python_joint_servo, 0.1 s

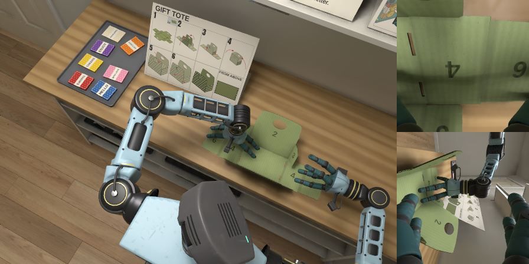R joints 11 56 -9 97 143 -79 -82, 428 -206 952, 0 100 -5, 0 5 100, 112, tips 19 -66 131, 19 66 131, -19 66 131, -19 -68 130. L joints 97 20 -112 90 -83 71 158, 474 56 795, 0 1 -100, -1 100 1, 112, tips 19 93 114, 19 -96 112, -19 -96 111, -19 94 113. Torso joints 603. Base. Camera -18 -29 1929, 38 18 -91, 45 -89 1
right.servo_j([0.183, 0.981, -0.159, 1.701, 2.492, -1.385, -1.440])
right.gripper.move(0.112)
right.move_thumb(0.019, -0.066, 0.131)
right.move_index(0.019, 0.066, 0.131)
right.move_middle(-0.019, 0.066, 0.131)
right.move_ring(-0.019, -0.068, 0.130)
left.servo_j([1.700, 0.356, -1.963, 1.573, -1.451, 1.238, 2.752])
left.gripper.move(0.112)
left.move_thumb(0.019, 0.093, 0.114)
left.move_index(0.019, -0.096, 0.112)
left.move_middle(-0.019, -0.096, 0.111)
left.move_ring(-0.019, 0.094, 0.113)
torso.move(0.603)
base.move(0.000, 0.000, 0.000)

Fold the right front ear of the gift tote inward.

right.servo_j([-0.243, 1.052, 0.151, 1.883, 2.476, -1.394, -1.503])
right.move_thumb(0.018, -0.066, 0.131)
right.move_ring(-0.019, -0.067, 0.130)
left.servo_j([1.688, 0.342, -1.974, 1.560, -1.461, 1.234, 2.757])
left.move_thumb(0.019, 0.093, 0.115)
left.move_index(0.019, -0.094, 0.113)
left.move_middle(-0.019, -0.092, 0.115)
left.move_ring(-0.019, 0.093, 0.114)
base.move(0.000, 0.000, -0.001)
